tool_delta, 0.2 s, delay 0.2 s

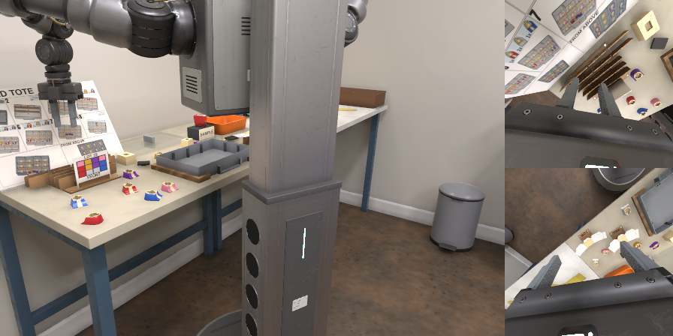R 170 110 1474, 0 100 0, -87 0 -50, 110. L -564 256 1116, 0 100 0, 100 0 -1, 37. Base. Camera 425, 0 33 94, 100 -1 0

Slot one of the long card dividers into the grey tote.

R500500500 L501500575500501562475 B500500500
